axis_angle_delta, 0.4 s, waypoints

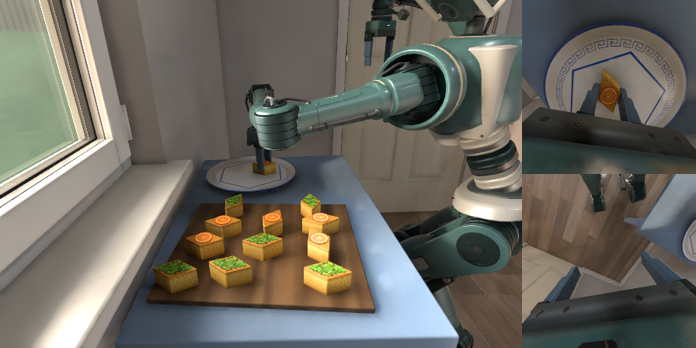R 336 -105 1068, 0 0 -100, 0 100 0, 110. L 425 340 799, 0 0 -100, -32 95 0, 33. Base. Camera -277 930 1163, 71 -58 -40, -65 -76 -5

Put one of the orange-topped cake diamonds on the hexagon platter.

left position: 0.0 0.0 -0.1; gripper: 4.6
base: 0.0 0.0 0.0
